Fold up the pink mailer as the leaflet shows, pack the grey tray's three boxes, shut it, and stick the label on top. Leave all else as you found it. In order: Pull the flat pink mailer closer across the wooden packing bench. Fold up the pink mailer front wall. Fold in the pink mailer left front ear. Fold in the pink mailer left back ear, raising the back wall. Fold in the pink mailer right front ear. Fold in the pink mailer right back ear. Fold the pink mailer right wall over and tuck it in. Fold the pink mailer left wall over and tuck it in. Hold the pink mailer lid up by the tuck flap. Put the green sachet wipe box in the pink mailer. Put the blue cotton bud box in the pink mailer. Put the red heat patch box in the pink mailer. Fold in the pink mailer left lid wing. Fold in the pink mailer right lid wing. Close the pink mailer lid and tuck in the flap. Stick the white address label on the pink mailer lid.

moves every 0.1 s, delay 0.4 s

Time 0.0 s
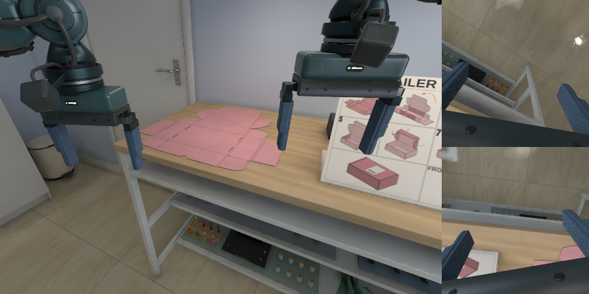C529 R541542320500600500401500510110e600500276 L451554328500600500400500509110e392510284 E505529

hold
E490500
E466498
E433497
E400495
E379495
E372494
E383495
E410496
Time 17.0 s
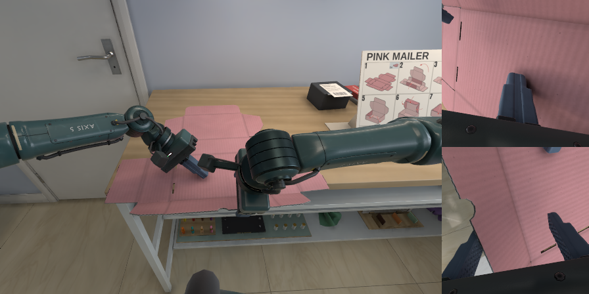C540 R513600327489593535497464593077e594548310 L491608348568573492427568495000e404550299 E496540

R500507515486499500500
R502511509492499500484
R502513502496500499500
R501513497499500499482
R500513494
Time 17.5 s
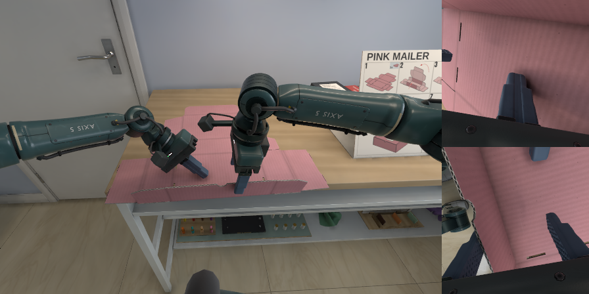C540 R512599337489599503494497600071e589548313 L491608348568573492427568495000e404550299 E496540

R501512493500500500480
R501511493
R501508493500501500480
R501506492
R501503493500500500491e503499499
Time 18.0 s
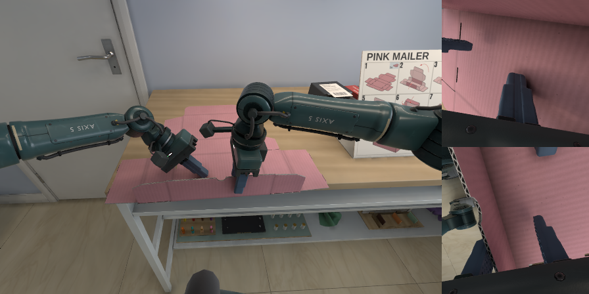C540 R512605335490599499493500600036e589551312 L491608348568573492427568495000e404550299 E496540

R500502493500500500500e501497500
R500500495500500500486
R500500497
hold
hold
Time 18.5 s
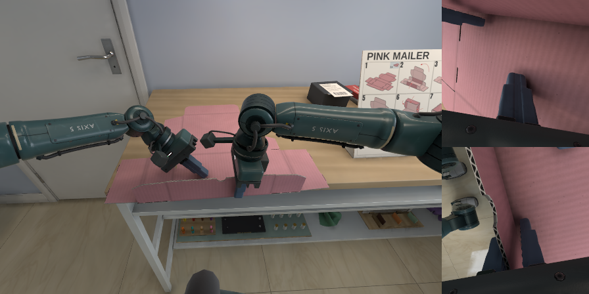C540 R513607330489599499494500600013e591551312 L491607348568573492427568495000e404550299 E496540

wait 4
L497496498
L491484498
L474471496501499502500
L459464492503497502500
L452463488504497501500e463477469
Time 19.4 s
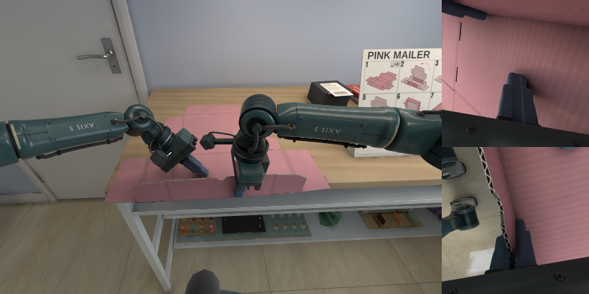C540 R513606330489599500493499600003e591550311 L491607347568573491427568495000e404550299 E496540

L453467484504497501500
L455476472503497502500
L459488460503497502500
L470502452504496501500
L482516452504496501500
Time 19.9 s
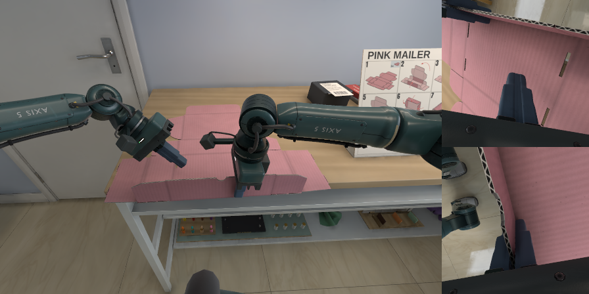C540 R513606330489599500493500600003e591550311 L474591343567574497425566495000e388540285 E496540

L492536473503497501500e487509473
L498548497502497501500e500510500
L499535513501498501500
L498513520
L500501526
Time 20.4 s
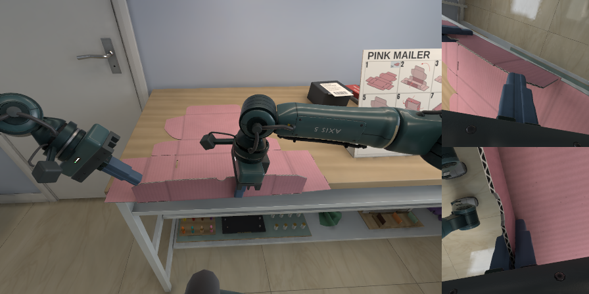C540 R513606330489599500493499600003e591550312 L457591321565576508424565494000e373541261 E496540

L505500530
L513500532
L521500529
L527500521
Re500501500 L530500513e518496524
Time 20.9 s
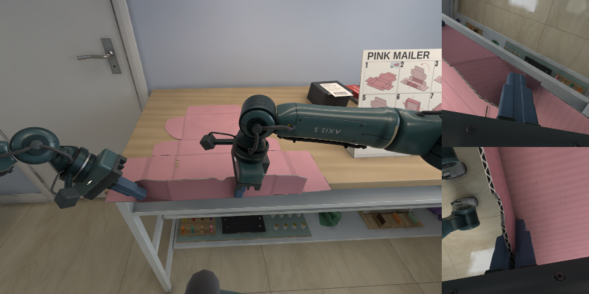C540 R513607330489599500494499600003e591551311 L457603330564576510424564494000e377544270 E496540

L530499505e516495520
Re501499500 L529499499e513495515
L527500491e509495510
L524501486e507495507
L519500484
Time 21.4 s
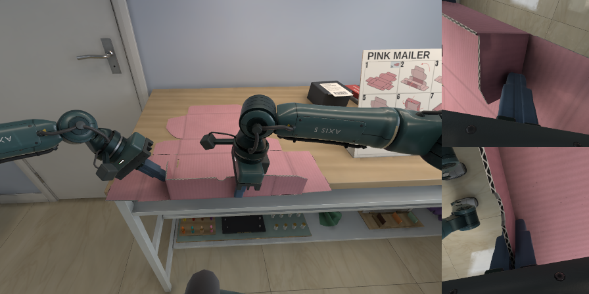C540 R513607330489599500494499600003e591550311 L470603341564577510424564494000e386543283 E496540

L513500484
L507499489
L501500497
L490501511
L478501522
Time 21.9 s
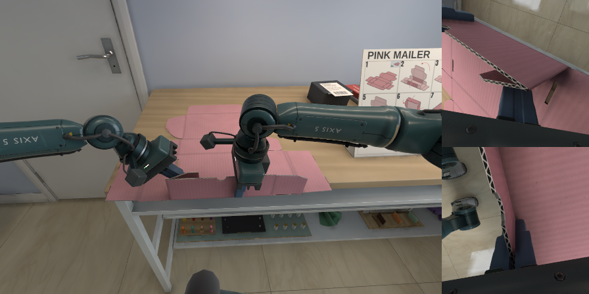C540 R513606330489599500494500600003e591550311 L482602336563577511424564494000e390540287 E496540

L469500520
L464499513
L459492510
R500501500500500500500 L457484512499498500500e486495482
R500502500504500500500 L463478518491484497500e490489486
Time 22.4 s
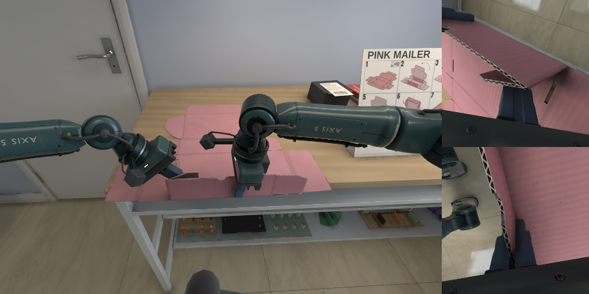C540 R513606329489599500494500600003e591550311 L477602339564576510424564494000e387543285 E496540

R501504500507500500500 L471475524482469494500
R501506500510500501500 L475474528478462493500
R501508500512499501500 L476478529478461493500
R501510500513499501500 L478492532478461493500
R501510501512499501500 L480507535478461493500e509492511
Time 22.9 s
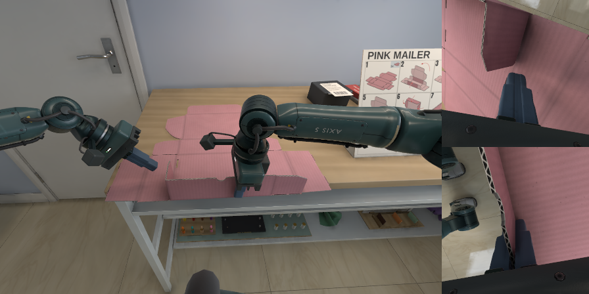C540 R513606330489599504494495600003e592550311 L457595347564575514429566476000e382540277 E496540

R501510501510499501500 L482518536478461493500
R501509501508499501500 L485522533479463494500
R501508501505499501500 L491517520487477496500
L497507507496492499500
hold
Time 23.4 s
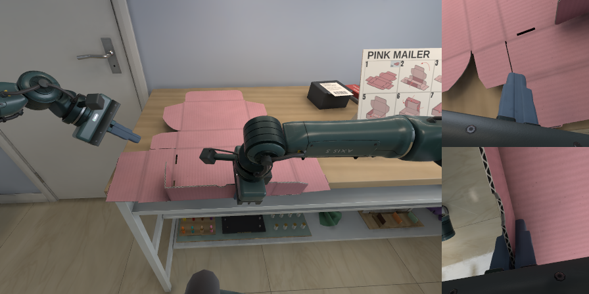C540 R513609330488595528493472596003e594551310 L444590364559576529480548415000e385536282 E496540

hold
hold
hold
L514515508501500500500
L525527515
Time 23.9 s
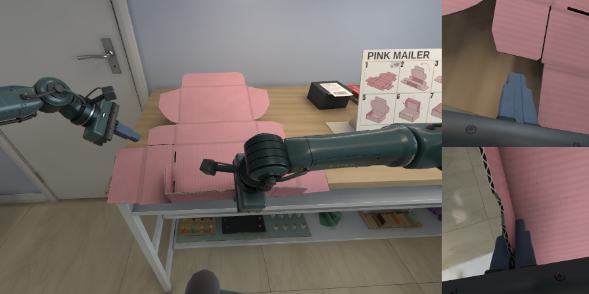C540 R513610329487593534493465593003e594551310 L441595371554578533507534406000e388536285 E496540

L522521511501500500500
R501504501498500500500 L512504503500500499500
R501503501496500500500 L506494498498499495500
R501502502493500500500 L505491498495499490500
R500501502490500500500 L506493498492498486500
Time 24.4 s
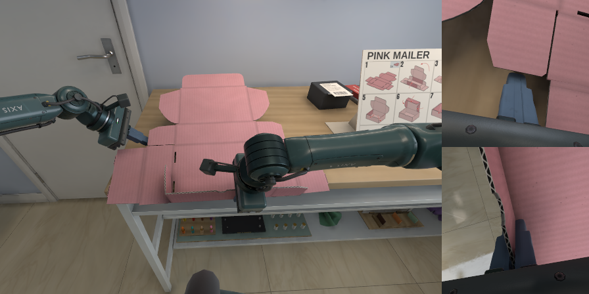C540 R513610329487593534493465593003e594551310 L448603375554577534507535407000e392540290 E496540

R500499502488500500500 L509494499490497485500
R500498503487500499500 L512496501489497485500
R500498503487500499500 L514498504489497486500
R501497503486500499500 L516500504487498491500
R501497502487500499500 L517500504487499497500
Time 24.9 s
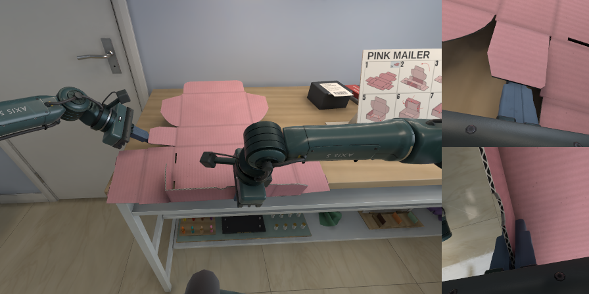C540 R513608330488597521493478597003e594550310 L452599374567569528516523404000e392544290 E496540

R500498501492500499500 L522495503492500499500e518492514
L526492503497500500500e514490510
L529495502499500503500
R500501500499499500500 L530502502499500505500
L528508502499500506500
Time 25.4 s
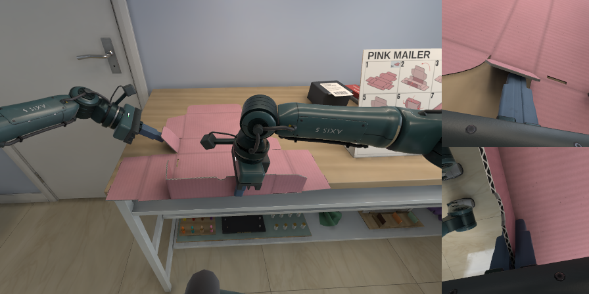C540 R513607331489599501493499600003e591550311 L461598375575564516521500402000e400546296 E496540

R500500500 L524513502499500505500
L517515501499500505500
L512515501499500505500
L508513501
L505512500500499502500
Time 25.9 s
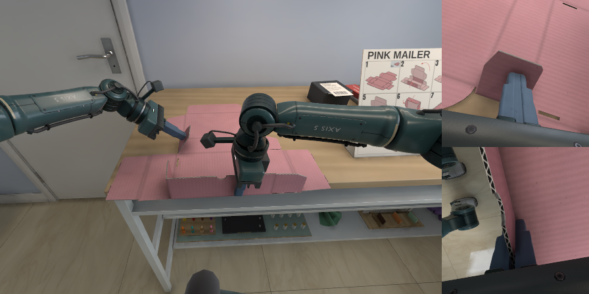C540 R513606331489599500493499600003e591550311 L476599377570570515521500402000e409543302 E496540

L503508500
L501503500500500500540
L497494500500501498540
L491485499500501496540
L483479499501500494540
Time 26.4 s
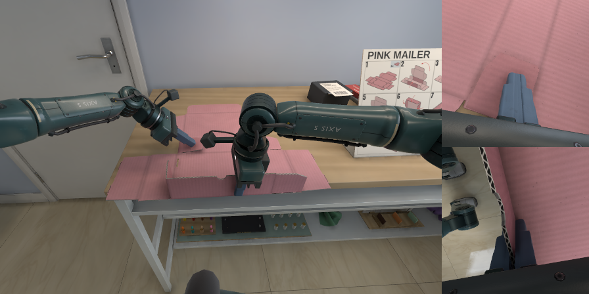C540 R513606331489599500493499600003e591550312 L480605377566574515522500402000e414544304 E496540

L476480498502500494540
L471486498502500494540
L470493498501500493540
L479498500501504493540
L490498502501507494534
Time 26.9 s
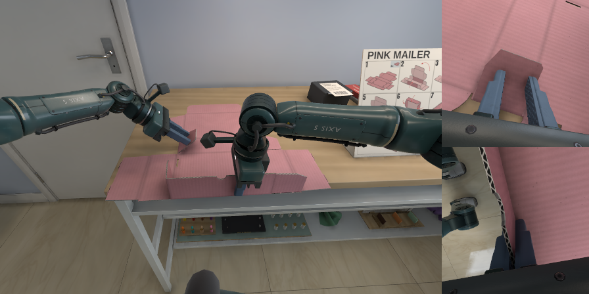C540 R513606331489599500493499600003e591550311 L473598377571569515521500402035e407544300 E496540

L498499503501509495500
L498499503500509495500
L498500502500506497500
hold
L500500500
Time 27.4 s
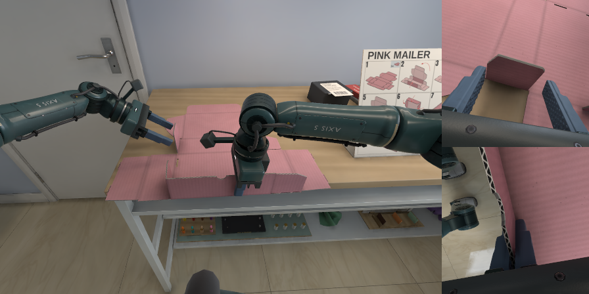C540 R513606331489599500493499600003e591550311 L464595377580560510512500401080e405549299 E496540

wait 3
R500501499
hold
hold
R500500499
hold
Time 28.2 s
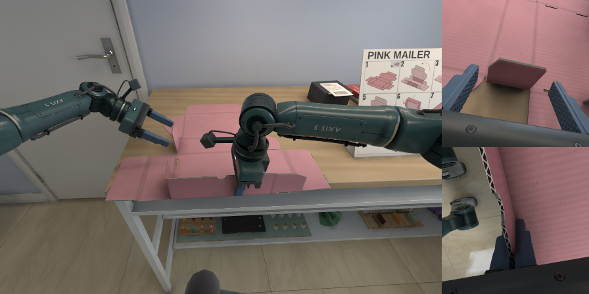C540 R513606331489599500493499600003e591550311 L464595377582558506507500400087e408551301 E496540

hold
L509506502
L518512503500500500497
L520514502
L514510501500500500490
L508505500
L503502500500500500460
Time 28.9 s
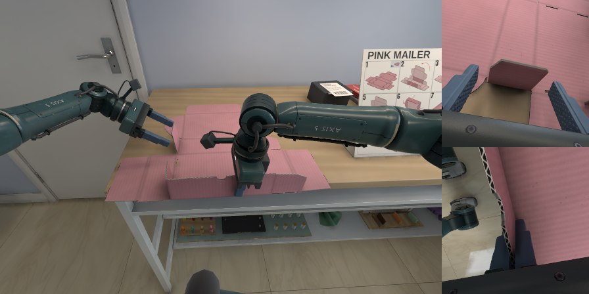C540 R513606330489599500493499600003e591550311 L466597378582558506507500400087e411552302 E496540

L500500501500500499460
L499500501500499499460
L500500501500499500490
L500500501500500501490
L500500501501500500490
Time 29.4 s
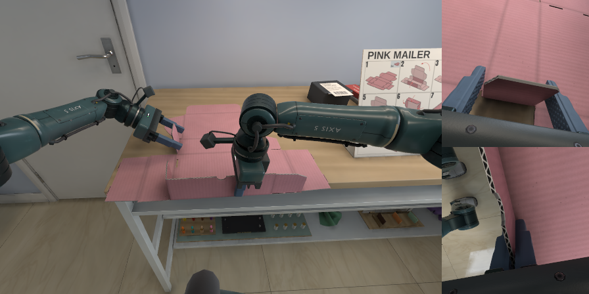C540 R513606330489599500493499600003e591550311 L472601378582558505507500400067e413554303 E496540

L500500500502499500500
L500499498507499501500e485495494
L500497496513499501500
R499502499 L500496493520499501500
R499503500 L500496492524500501500
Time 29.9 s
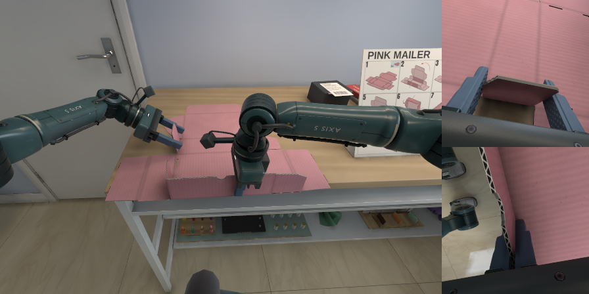C540 R513606330489599500493499600003e591550311 L471601378582557506507500400066e413554303 E496540

R499505500 L500497490527500502500
R499506500 L500498489528500502500
L500499489527500502500e476507478
L500500490525500502500
L500502493518500501500
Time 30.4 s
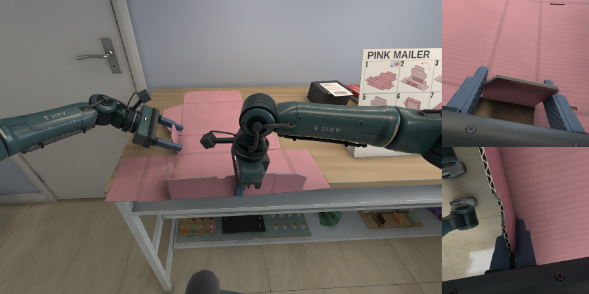C540 R513606331489599500492499600003e591550312 L472598375580554524507532405066e397552294 E496540

L500503495510501500517
L500504492501504495500
L501503487492508489519
L502496484476511483500
R500505501 L502487483462512478500
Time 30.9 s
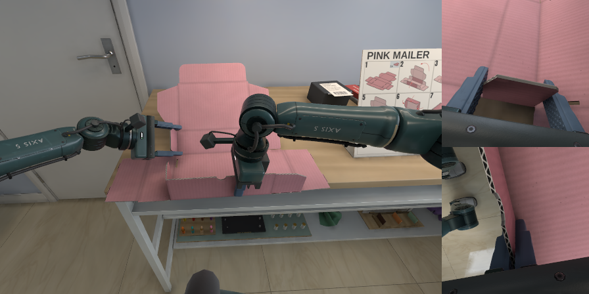C540 R513606331489599500492499600003e591550312 L472597370579542545506568427066e389557285 E496540

L502483483456510476500
L502483483458507478503e509501508
L503489481472504483500
L503496478489502489500
R500505502 L503503477497502494500
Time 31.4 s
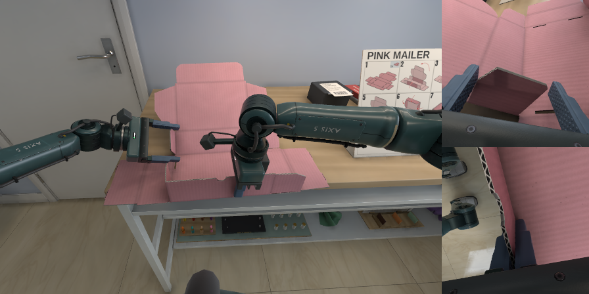C540 R513607330489599499491500600003e591550312 L472593364594529519509533406087e392563287 E496540

R500503502 L502508480498502498493
R500502502 L502510485
R500500502 L502511489498501500491
L501511493
L500510496497500501492
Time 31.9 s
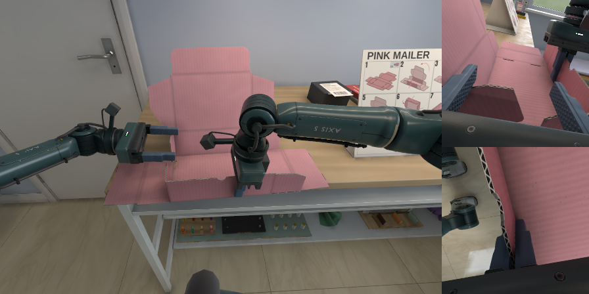C540 R513606330489599500491499600003e591550312 L473588355599510508508502400090e389565283 E496540

L499510498497500501500
L499509499
hold
hold
R500500501500502500525
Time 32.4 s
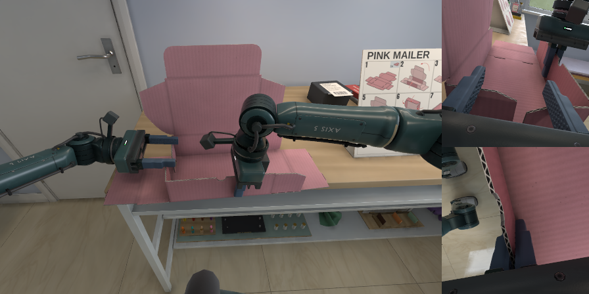C540 R513606330489599499491500600003e591550312 L474590350599510508508502400068e388566281 E496540

R500499501
R500498502
R500496501
R500482501
R500466501
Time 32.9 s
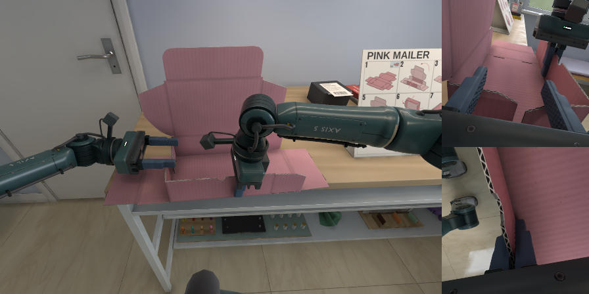C540 R513606330489599500492499600012e591550312 L474590350599509508507502400068e388566281 E496540

R504457501
R509457500500497500472
R521473497505483503500
R533491493511468507500
R539500491513461509500
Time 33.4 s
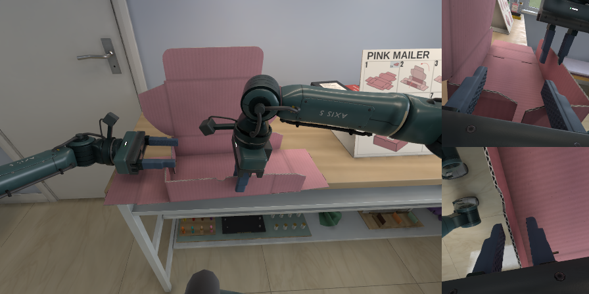C540 R513593331489599500493499600028e592544312 L474590350599509507507502400068e388566281 E496540

R538501492514460509500
R537506494514460509500e548509452
R535513496513460509500e542509450
R531521500513460509500
R527526504514461509500
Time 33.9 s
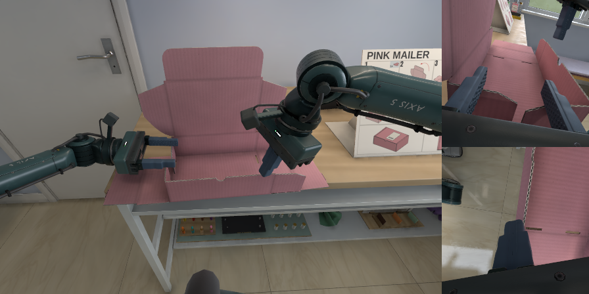C540 R530586327474596509444478580000e613545297 L474590350599509507507502400068e388566281 E496540

R521531508514461509500
R515533511513462508500
R507522516509474505500
R501509520
R496501526501498500500
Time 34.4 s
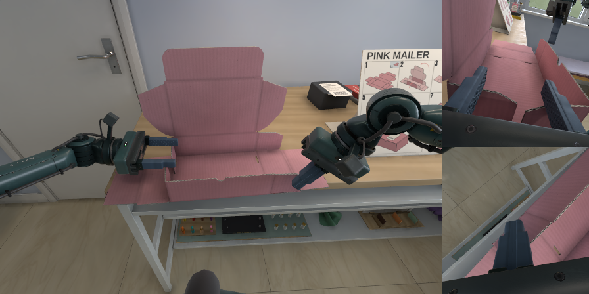C540 R545597327451587505414451515000e628551275 L474590350599509508507502400068e388566281 E496540

R491500529500500500500
R482500529e482503527
R475500526e480502528
R470500519e480503525
R467501511e481502522
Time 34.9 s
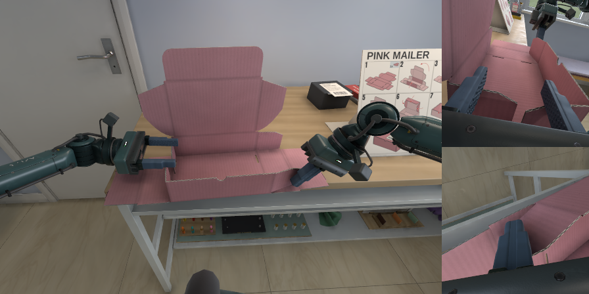C540 R546603338447585500416447491000e624555282 L474590350599509508508501400067e387566281 E496540

R467501502e484502517
R470500495
R474500488
R478501483
R483501481
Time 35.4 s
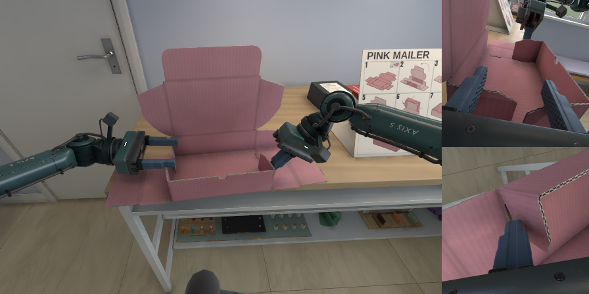C540 R530603346447585500416447491000e614556295 L474590350599509508508501400068e388566281 E496540

R489501482
R494501488
R498501495
R507501511
R517501526
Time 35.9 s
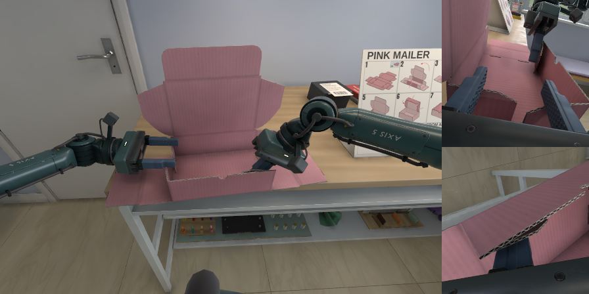C540 R520603338447585500416447491000e612557297 L474590350599509508508501400068e388566281 E496540

R526500527
R533500521501501500500
R543501524511507501500
R549501528521513502500
R535501519517511501500
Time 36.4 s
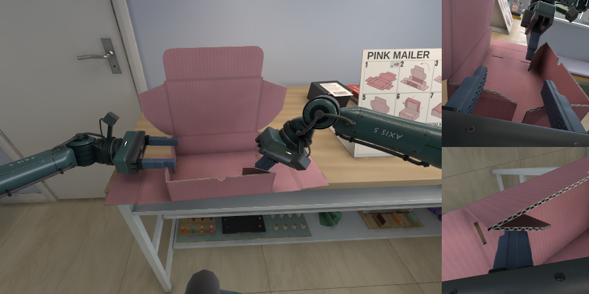C540 R525603344447585500416447491000e612557296 L474590350599509507507501400068e388566281 E496540

R513500508
hold
R499500501500500500500
hold
R501501503501500500500
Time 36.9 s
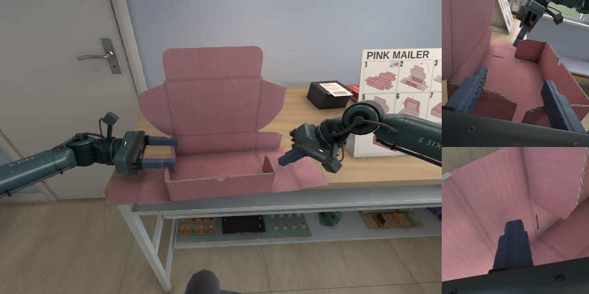C540 R543603354447581525416447492000e623556284 L474590350599509508507501400068e387566281 E496540

R513502518508505501500e504498494
R526503535515510502500e507500489
R528504542512508501500e501502498
R521504543505503500500
R501502547
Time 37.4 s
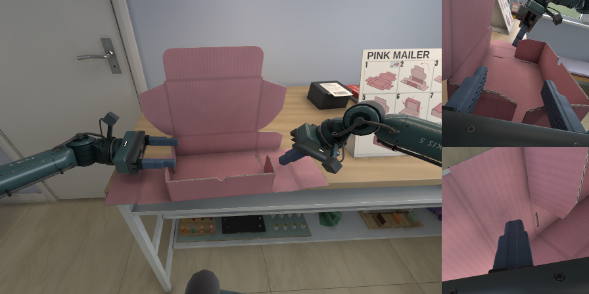C540 R545603357447579531416447491000e623556283 L474590350599509507507501400068e388566281 E496540

R483503548
R480502528500500500500
R488500502
R495500484
R495500476
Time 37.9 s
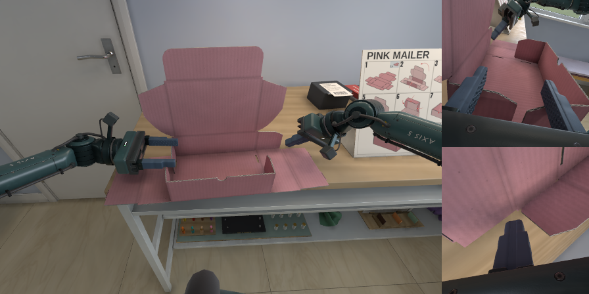C540 R551605381449574543416447491000e616559292 L474590350599509508507501400068e388566281 E496540

R489501469
R481501465
R476499468498498499500
R475497473495497498500
R471495480493496498500e492494512
